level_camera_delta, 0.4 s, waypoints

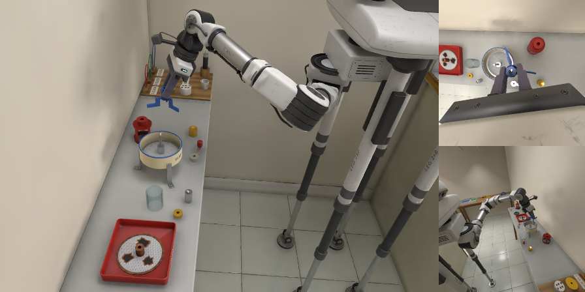R -120 545 913, -41 91 -9, -23 -1 97, 21. Camera 801, 5 63 78, 100 -7 0

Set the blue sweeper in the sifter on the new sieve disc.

R493525435499491500490
